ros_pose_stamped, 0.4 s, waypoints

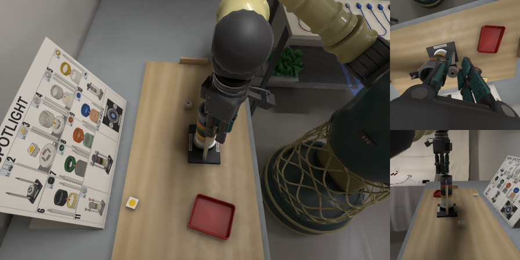R 714 -133 215, 0 0 -100, 81 58 0, 24. Camera 895 86 655, -25 -46 -85, -91 41 5
pose: {position: {x: 0.7137, y: -0.1327, z: 0.2147}, orientation: {x: 0.458, y: 0.889, z: 0.002, w: 0.001}}
gripper: {position: 0.0236}

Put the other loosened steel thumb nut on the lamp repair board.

pose: {position: {x: 0.7125, y: -0.1326, z: 0.2169}, orientation: {x: 0.459, y: 0.888, z: 0.002, w: 0.000}}
gripper: {position: 0.0138}
